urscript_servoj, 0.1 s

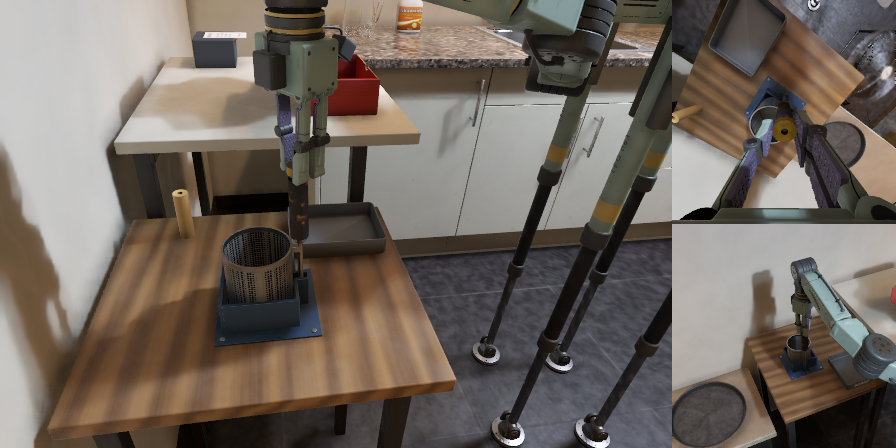R joints -72 110 88 56 -106 -103 -33, 694 427 240, -1 0 -100, -73 68 0, 27. Torso joints 618. Base. Camera 627 925 479, 3 -83 -55, -100 -6 3
servoj([-1.2540, 1.9188, 1.5431, 0.9771, -1.8477, -1.7920, -0.5828])
rq_move(197)
set_torso([0.618])
set_base([0.000, 0.000, 0.0000])

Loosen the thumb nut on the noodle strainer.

servoj([-1.2625, 1.9380, 1.5763, 0.9866, -1.8833, -1.7648, -1.0934])
rq_move(209)
set_base([0.000, 0.000, 0.0001])
